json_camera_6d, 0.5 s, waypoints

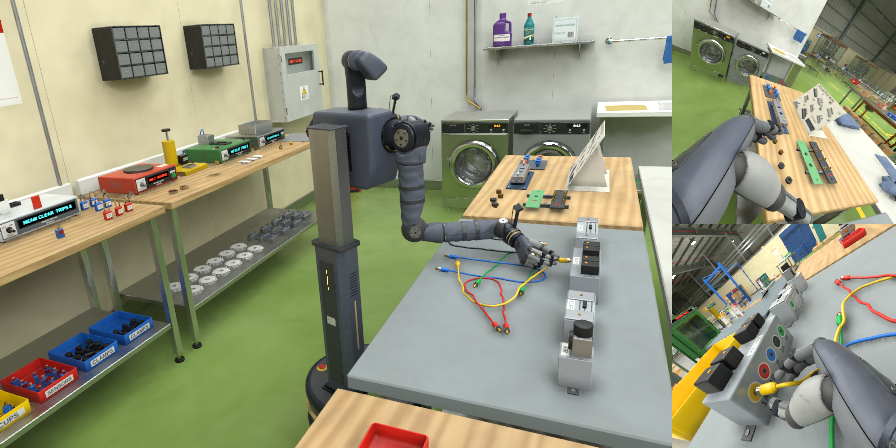R 707 111 1728, 85 38 -37, -50 32 -80, 22, tips 15 28 124, 24 65 125, 7 65 126, -9 40 66, -21 39 60. L 394 -405 2266, 87 46 -17, -36 35 -87, 96, tips 15 12 123, 21 -106 124, 4 -106 125, -13 -107 122, -28 -104 102. Base. Camera 778, -8 -94 -33
{"right": {"position": [0.707, 0.111, 1.728], "rotation": [0.188, -0.866, -0.462, -0.500, 0.321, -0.804], "gripper": 0.022, "thumb": [0.015, 0.028, 0.124], "index": [0.024, 0.065, 0.125], "middle": [0.007, 0.065, 0.126], "ring": [-0.009, 0.040, 0.066], "little": [-0.021, 0.039, 0.060]}, "left": {"position": [0.394, -0.405, 2.266], "rotation": [0.338, -0.815, -0.471, -0.356, 0.352, -0.865], "gripper": 0.096, "thumb": [0.015, 0.012, 0.123], "index": [0.021, -0.106, 0.124], "middle": [0.004, -0.106, 0.125], "ring": [-0.013, -0.107, 0.122], "little": [-0.028, -0.104, 0.102]}, "base": [0.000, 0.000, 0.000]}

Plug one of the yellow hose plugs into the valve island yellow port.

{"right": {"position": [0.704, 0.112, 1.725], "rotation": [0.188, -0.866, -0.463, -0.500, 0.321, -0.804], "gripper": 0.004, "thumb": [0.015, 0.038, 0.124], "index": [0.024, 0.057, 0.125], "middle": [0.007, 0.054, 0.126], "ring": [-0.009, 0.040, 0.066], "little": [-0.021, 0.040, 0.059]}, "left": {"position": [0.394, -0.405, 2.266], "rotation": [0.337, -0.815, -0.471, -0.356, 0.352, -0.865], "gripper": 0.096, "thumb": [0.015, 0.012, 0.123], "index": [0.021, -0.106, 0.124], "middle": [0.004, -0.106, 0.125], "ring": [-0.013, -0.107, 0.122], "little": [-0.028, -0.104, 0.102]}, "base": [0.000, 0.000, 0.000]}
